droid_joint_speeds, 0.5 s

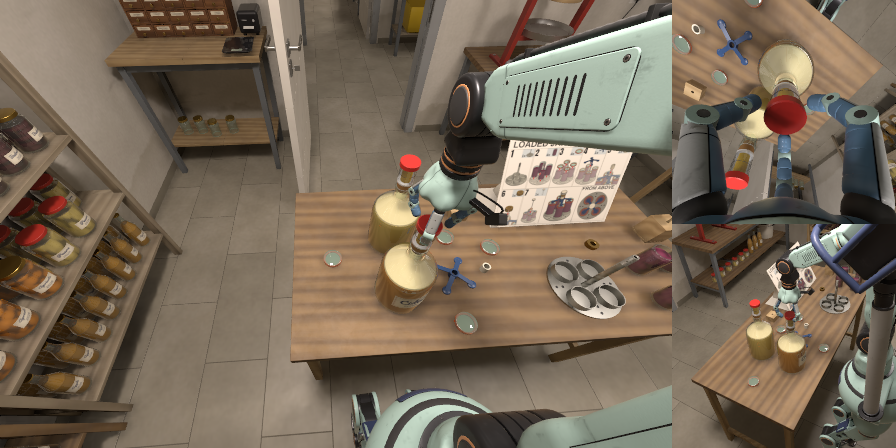R joints 0 -5 120 -1 57 -90, 345 -3 347, 2 -1 -100, 0 100 -1, 59, tips 0 -37 145, 32 19 146, -32 19 146. Torso joints 291. Base. Camera 45 205 773, 59 -4 -81, -6 -100 0

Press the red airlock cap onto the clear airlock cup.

[0.06, -0.12, -0.08, 0.01, 0.22, -0.07, 0.54, 0.000, 0.000, 0.000, 0.000, 0.000, 0.000, 0.000, 0.000, 0.000, 0.000, 0.000, 0.000, 0.000]
